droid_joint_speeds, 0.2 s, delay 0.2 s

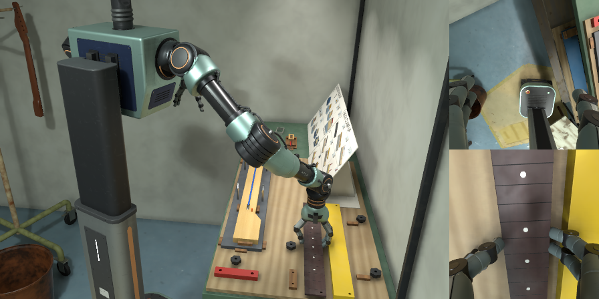R joints -26 55 73 63 -55 49, 251 -598 36, 0 0 -100, 41 -91 0, 56, tips 0 -34 145, 12 39 146, -12 39 146. L joints 38 -7 75 -6 -114 92, 593 182 277, 0 0 -100, 0 -100 0, 126, tips 0 75 145, 12 -74 147, -12 -74 147. Torso joints 890. Base. Camera -903 -993 936, 76 49 -42, 54 -84 0

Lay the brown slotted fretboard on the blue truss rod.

[-0.21, 0.23, 0.19, 0.18, 0.08, 0.15, 0.67, 0.000, 0.000, 0.000, 0.000, 0.000, 0.000, 0.000, 0.000, 0.000, 0.00, 0.00, 0.00, 0.00, 0.00, 0.00, 0.00, 0.000, 0.000, 0.000, 0.000, 0.000, 0.000, 0.000, 0.000, 0.000, 0.000, 0.000, 0.000, 0.00]
